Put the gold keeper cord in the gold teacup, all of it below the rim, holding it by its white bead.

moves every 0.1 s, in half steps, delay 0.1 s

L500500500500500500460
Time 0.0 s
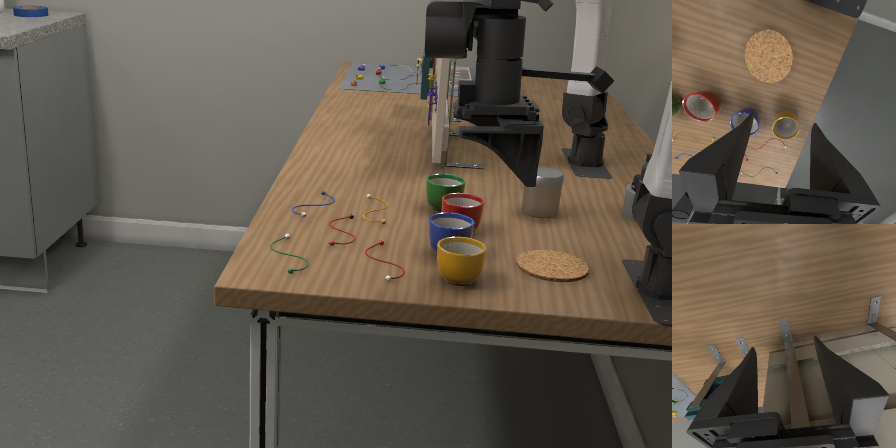C521 R591573695496600501489501401075 L567579507501600501489501401075

L490502514501500502460
L475504535502502503460
L457508562502506506500
L442508583499510510500
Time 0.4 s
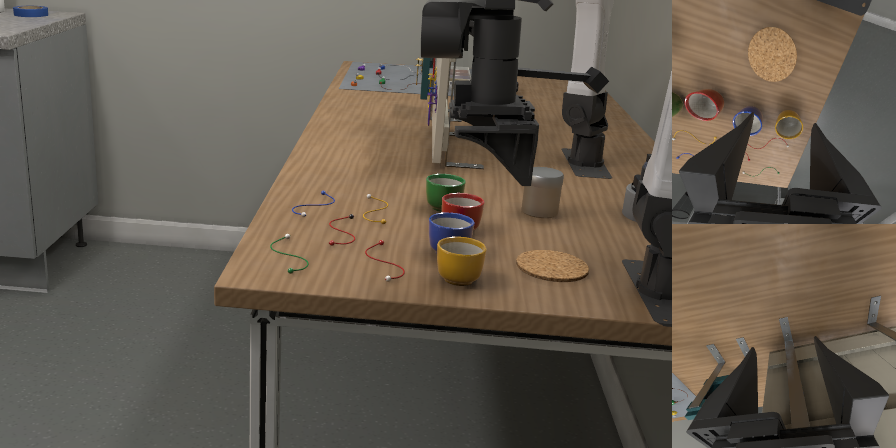C521 R591573695496600501489501401075 L565580511500600501488501401073

L436512599500510512465
L436514604500510512500
L437516608502510511500
L438514610502510511500
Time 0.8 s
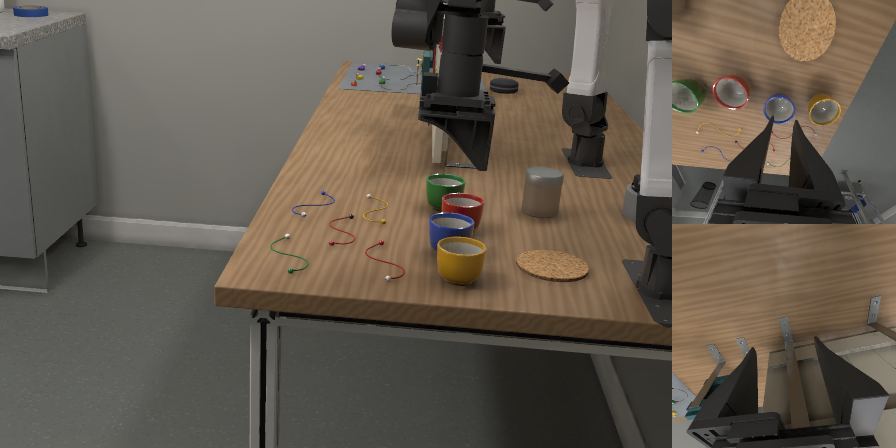C521 R591573695496600501489501401075 L554583529494600502482501402026

L438516610502510511500
L437516608502510511500
L437520605501512509500
L438522602500512507500
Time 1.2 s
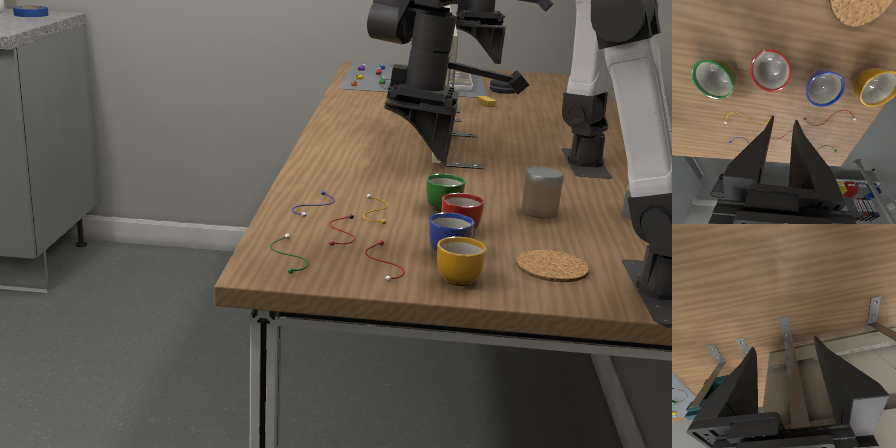C521 R591573695496600501489501401075 L543585549488599505475502403026

L441528600500510507500
L441536600499510510500
L443550596499512510500
L448564589499514510500
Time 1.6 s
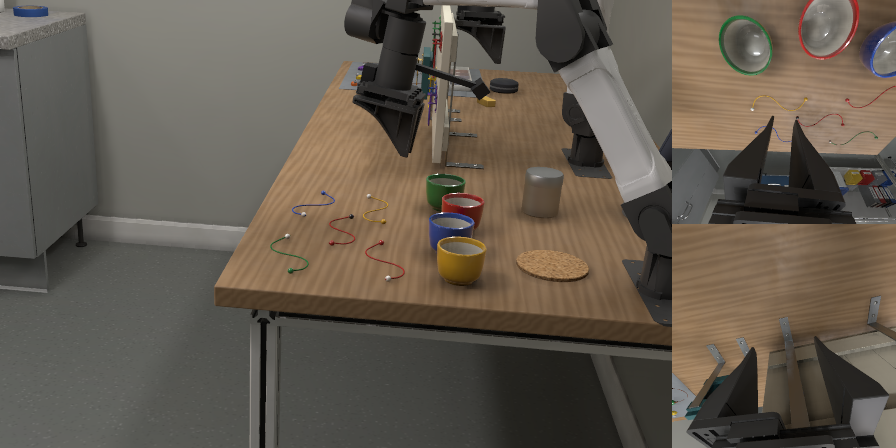C521 R591573695496600501489501401075 L532590568481598507468501405026

L454572575500512507500
L462572558500510507500
L470564541499508506500
L479552530499508506500
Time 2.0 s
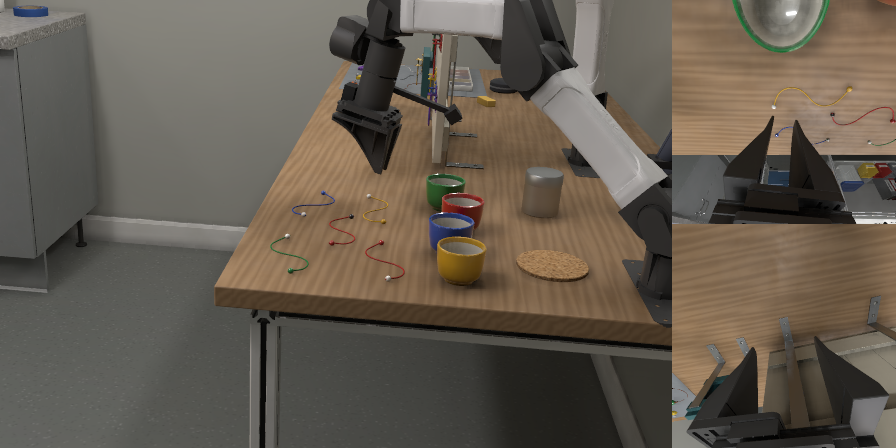C521 R591573695496600501489501401075 L524602580477597510462500408026

L485536521
L490522514
hold
hold
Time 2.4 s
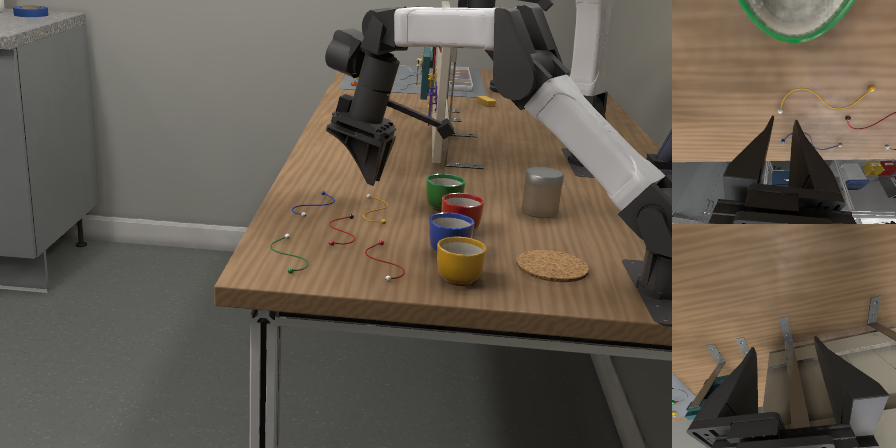C521 R591573695496600501489501401075 L522607583476597510460500408026

L496512505
L496526505501500497500
L494544506502498496500
L497554507503500493500
L498552504502500496500
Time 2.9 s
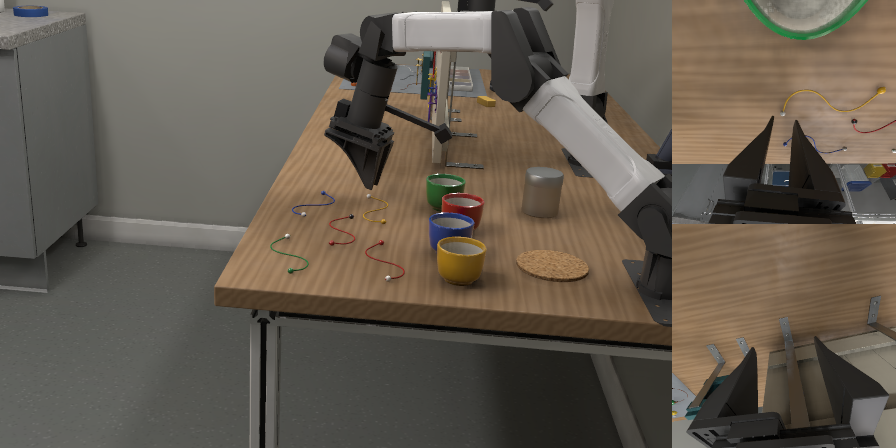C521 R591573695496600501489501401075 L521610584477597512460502408026

L496534501503500498500
L494518499504500499500
L496506498
L497504499503500501500
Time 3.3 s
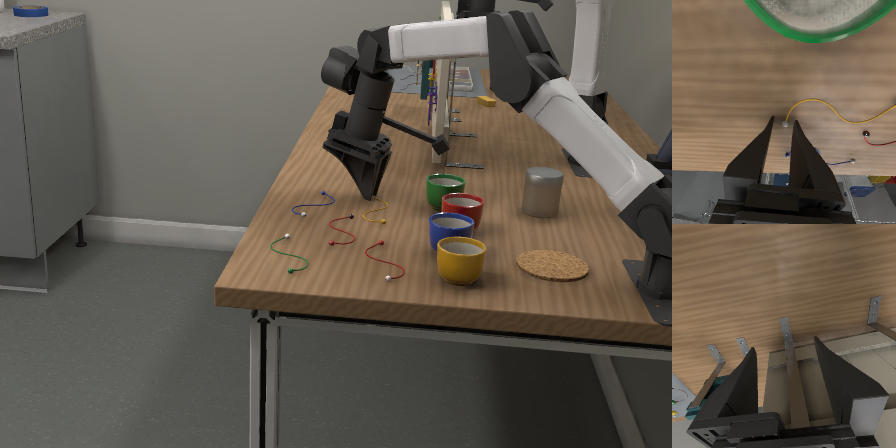C521 R591573695496600501489501401075 L521614585478596514460504408026

hold
hold
L496506498501500502474
hold
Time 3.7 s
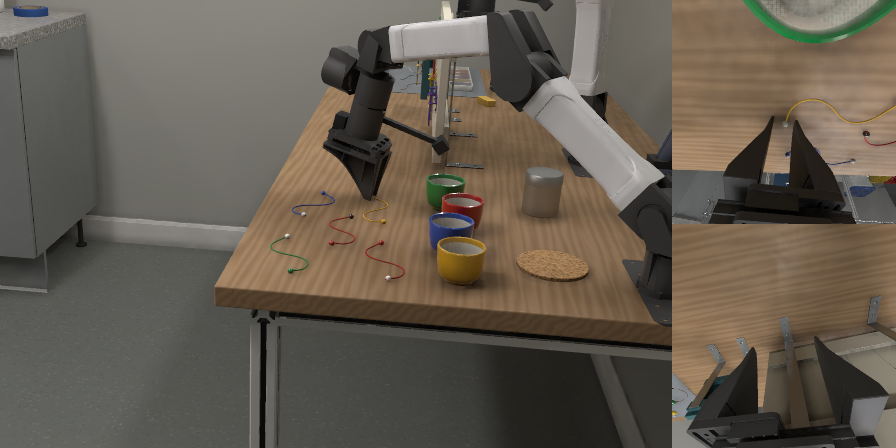C521 R591573695496600501489501401075 L521614585478596514460504408026

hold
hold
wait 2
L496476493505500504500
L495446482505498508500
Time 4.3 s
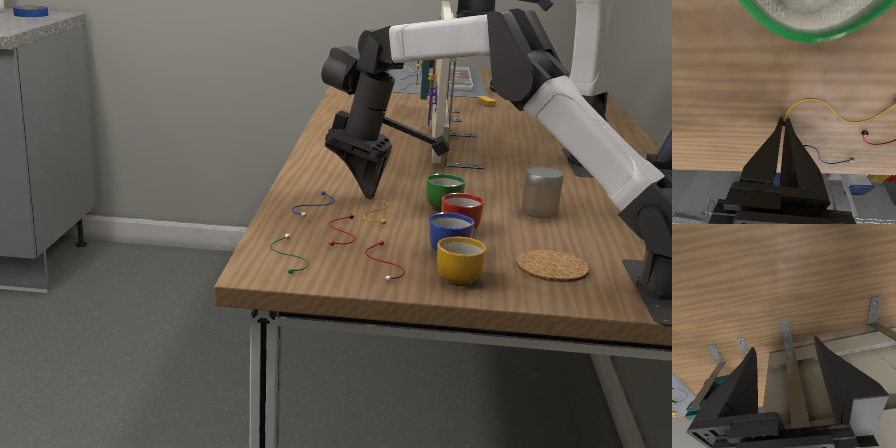C521 R591573695496600501489501401075 L521614584477596514460503408006

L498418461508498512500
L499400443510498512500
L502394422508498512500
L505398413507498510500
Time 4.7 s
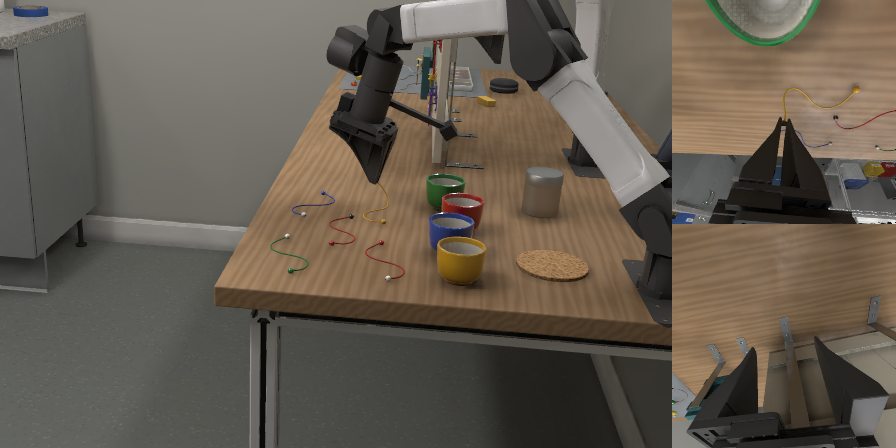C521 R591573695496600501489501401075 L522602576473595515461504408008

L509402411504498509500
L511404414503498508500
L505392430501496509500
L501384447501496509500
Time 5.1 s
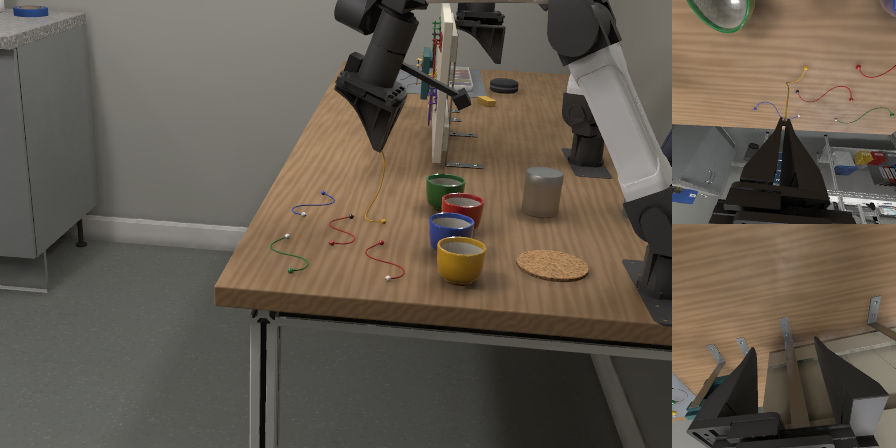C521 R591573695496600501489501401075 L521584560467593517463503407006

L500388464500496507500
L504398469499496506500
L514410462499496506500
L524426449498496504500
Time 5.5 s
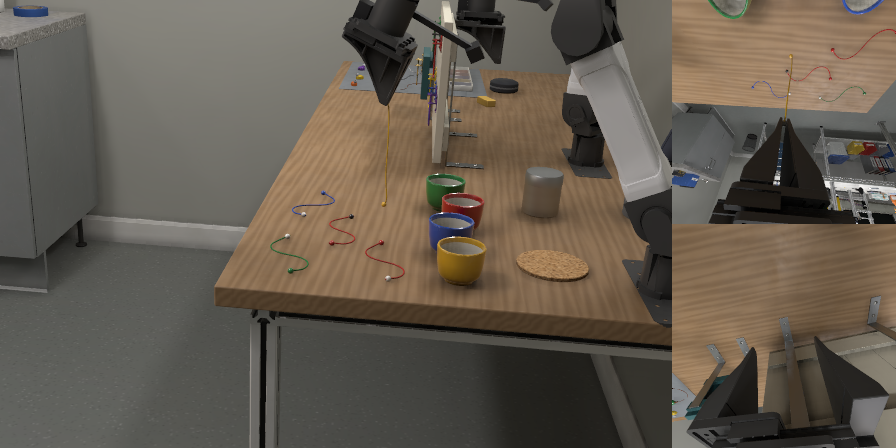C521 R591573695496600501489501401075 L522564554462591517465503406006

L533452433498498501500
L541468423498498501500
L548476409499498503500
L551480402501496504500
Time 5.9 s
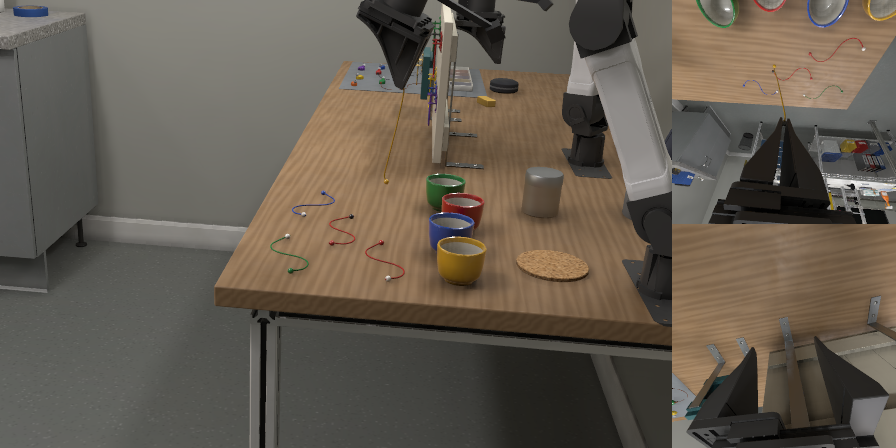C521 R591573695496600501489501401075 L528557542462592514467501405006

L550488398499496506500
L552496400
L550502408497498499500
L546502417498498497500
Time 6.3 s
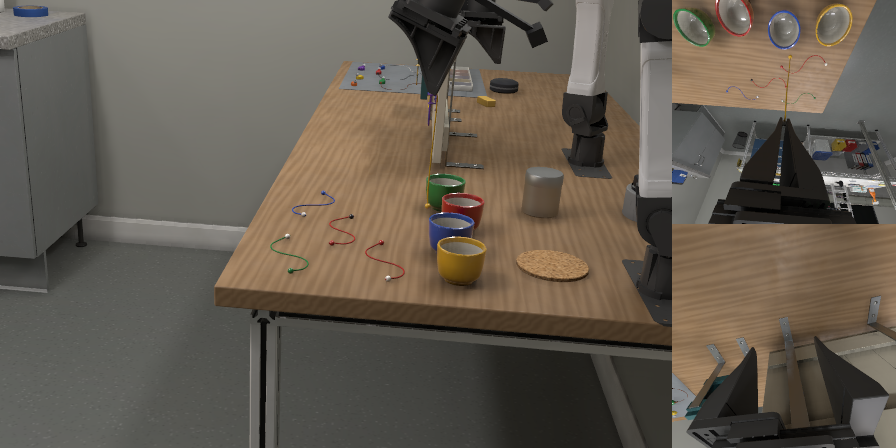C521 R591573695496600501489501401075 L537555523461591512470499405006

L538502430498498494500
L536500441498498494500
L524500453500498493500
L518502465499500491500
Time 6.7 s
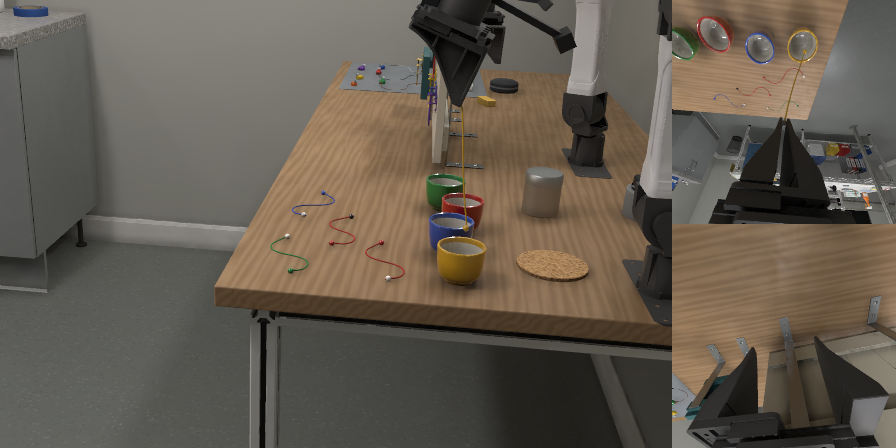C521 R591573695496600501489501401075 L542556510463593509472498404006

L512502478500500493500
hold
hold
hold
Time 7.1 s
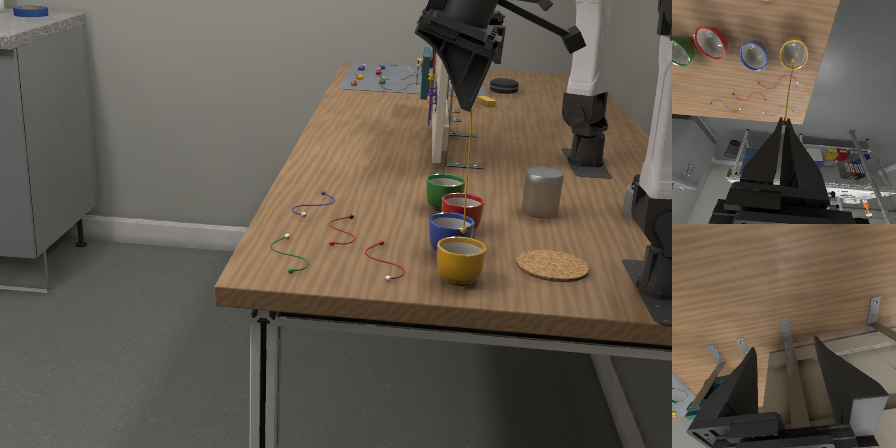C521 R591573695496600501489501401075 L544556506466594508472498404006

hold
hold
hold
hold
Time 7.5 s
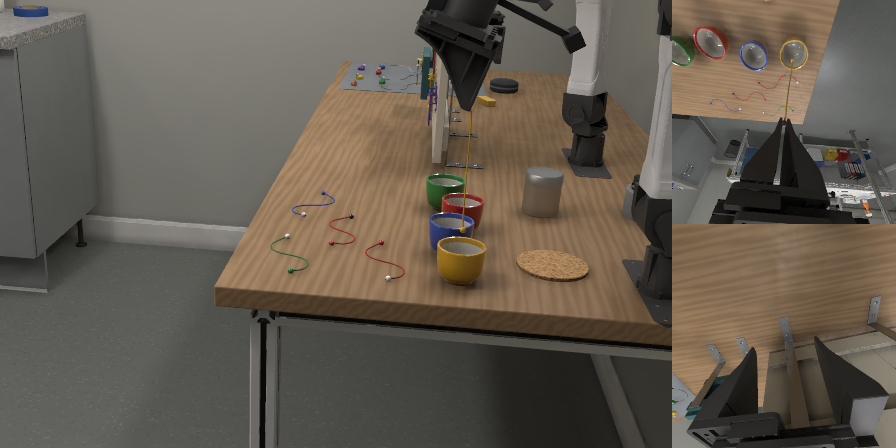C521 R591573695496600501489501401075 L544556506466594508472498404006

L499512498
L499530496501500502500
L499560491500500500500
L500578488502502499500
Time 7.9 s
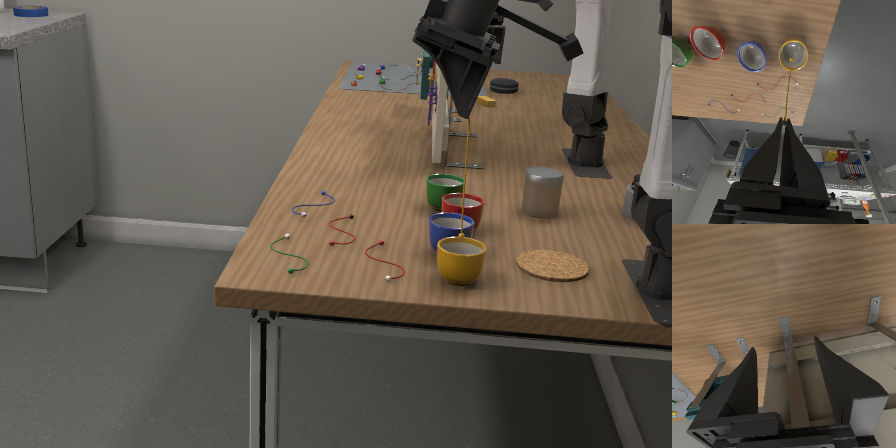C521 R591573695496600501489501401075 L544560506466594508472498404006

L498586489501502497500
L497590492501502497500
L499598498501500494500
L500606500500500493500
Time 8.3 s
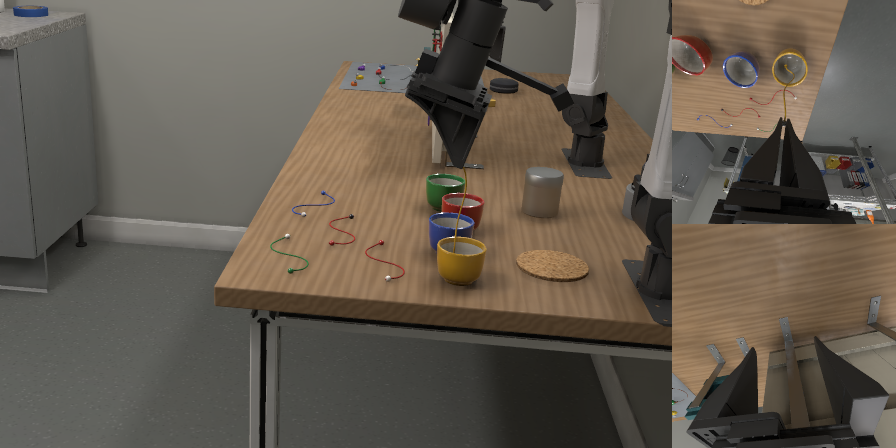C521 R591573695496600501489501401075 L543577504470595508471499404006

L503604498500500493500
L504600495500500493500
L507586496500500493500
L508566497
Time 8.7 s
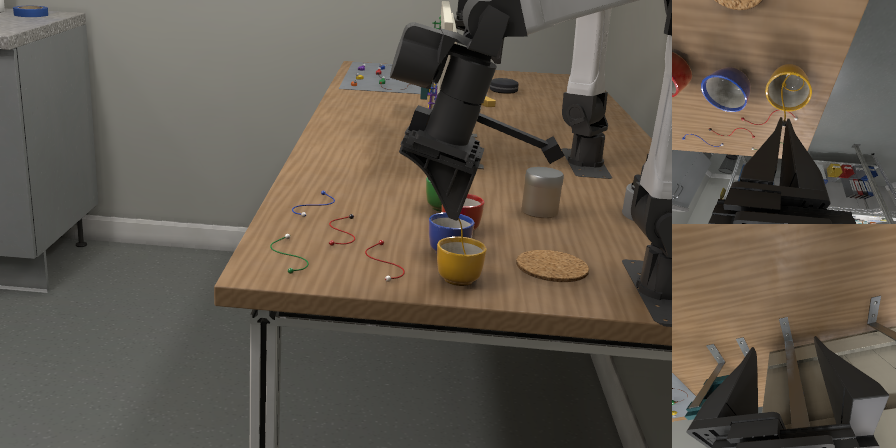C521 R591573695496600501489501401075 L543595504473596508471500404006

L506540498
L503522498501500497500
hold
L503510498
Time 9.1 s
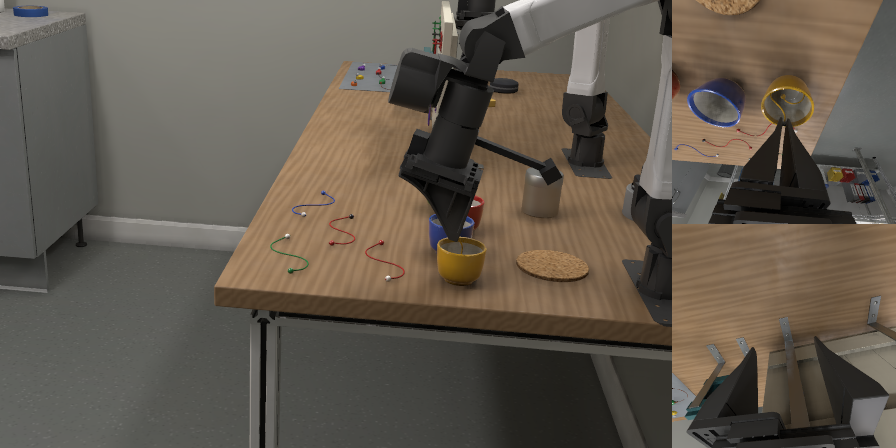C521 R591573695496600501489501401075 L544600504474596508471500404006

hold
hold
hold
hold
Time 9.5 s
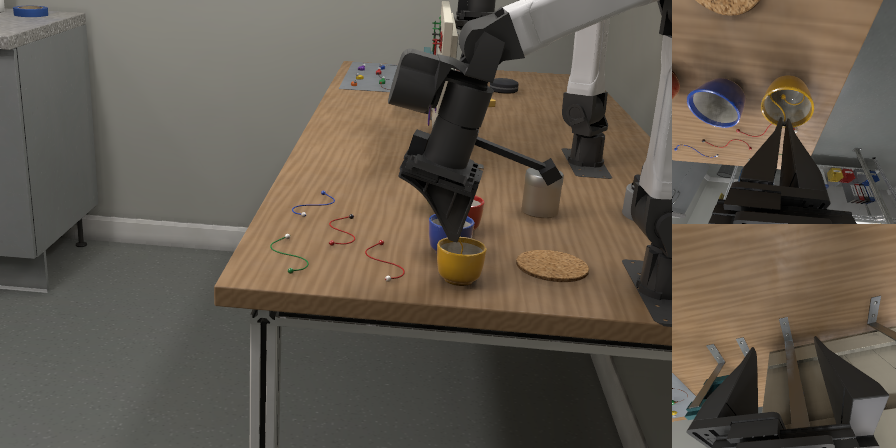C521 R591573695496600501489501401075 L544600504474596508471500404006

hold
hold
hold
L513522494500500500500
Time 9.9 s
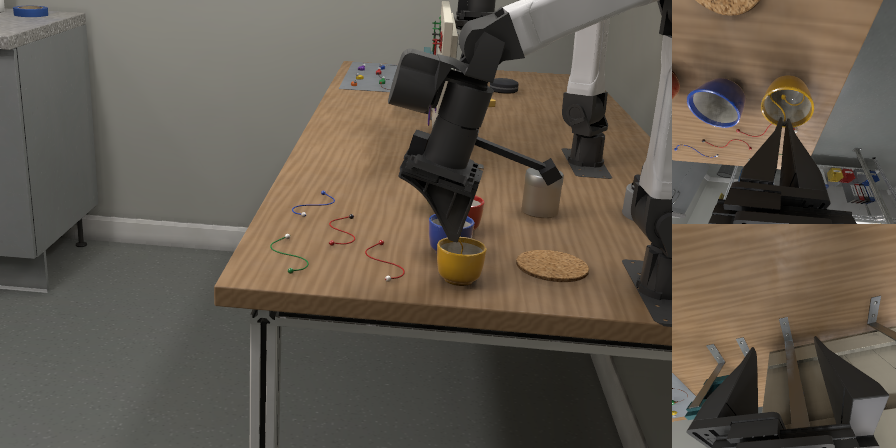C521 R591573695496600501489501401075 L544600504474596508471500404006

L521534489501500502500
L521546489
L509542492502500499500
L501526497
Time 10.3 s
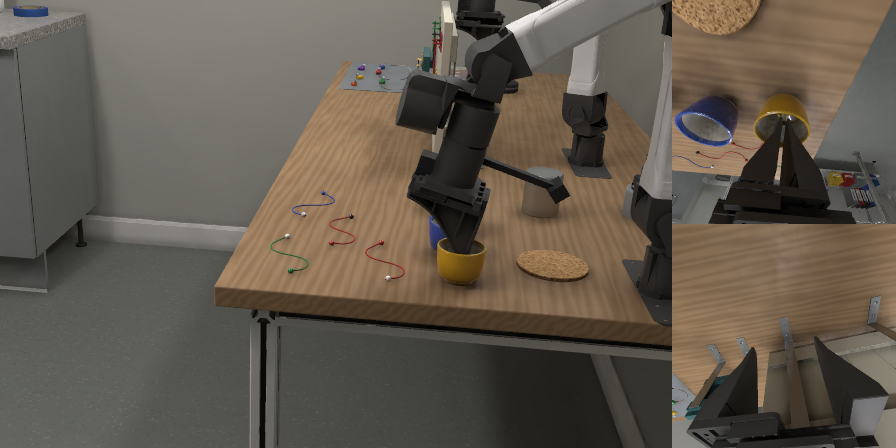C521 R591573695496600501489501401075 L547607502475596508472500404006

L499514498
hold
hold
hold
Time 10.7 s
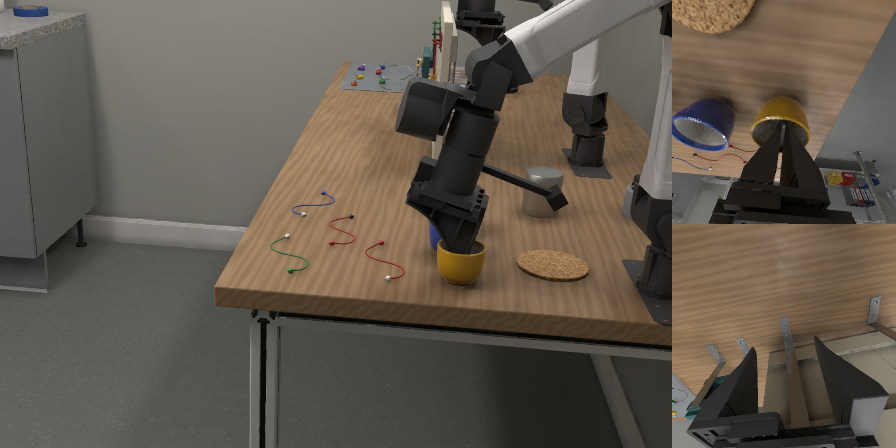C521 R591573695496600501489501401075 L547608502474596508472500404006

L504508499501502497510
L504508499501502497509
hold
L500482500501500502500
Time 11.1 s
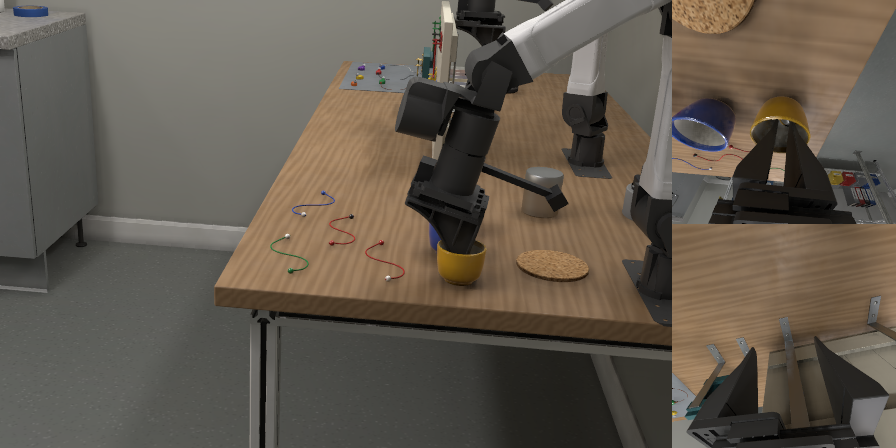C521 R591573695496600501489501401075 L547608502474596508471500404015

L494450502501500504500
L492414503
L491388501
L496378501
